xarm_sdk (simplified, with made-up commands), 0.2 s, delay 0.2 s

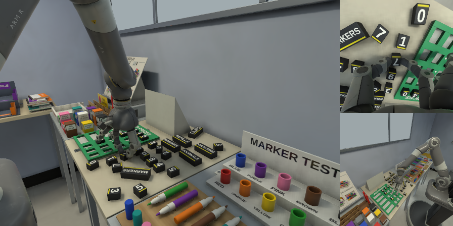R 483 181 883, -1 8 -100, -15 99 8, 23, tips 0 -25 176, 30 125 156, 0 22 179, -30 123 158. Base. Camera 152 -437 1253, 64 70 -32, 73 -68 -3
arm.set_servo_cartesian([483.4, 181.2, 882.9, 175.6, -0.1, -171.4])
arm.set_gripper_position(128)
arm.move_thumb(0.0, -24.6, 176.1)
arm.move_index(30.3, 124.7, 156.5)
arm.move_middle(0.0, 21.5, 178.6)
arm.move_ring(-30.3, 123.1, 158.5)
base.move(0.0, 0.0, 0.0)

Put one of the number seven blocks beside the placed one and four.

arm.set_servo_cartesian([484.1, 182.8, 897.1, 175.6, 0.0, -171.4])
arm.set_gripper_position(38)
arm.move_thumb(0.0, -20.6, 174.1)
arm.move_index(30.3, 117.6, 162.6)
arm.move_middle(0.0, 11.9, 174.4)
arm.move_ring(-30.3, 113.2, 166.3)
